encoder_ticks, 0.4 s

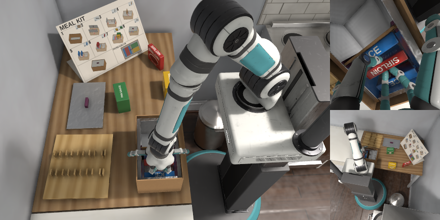R joints -25 34 134 -28 16 -38, 386 120 114, 2 -13 -99, -1 99 -13, 25, tips 0 -24 147, 112 -36 129, 11 15 145, -11 16 147, -110 -35 130. Torso joints 892. Base. Camera 421 544 1112, -6 -56 -83, -100 6 3
1759,2433,3571,1734,2231,1614,25,0,-24,147,112,-36,129,11,15,145,-11,16,147,-110,-35,130,892,0,0,2048

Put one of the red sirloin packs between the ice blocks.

1757,2423,3574,1743,2238,1607,35,0,-27,146,111,-37,129,15,20,146,-14,20,147,-110,-36,130,892,0,0,2048
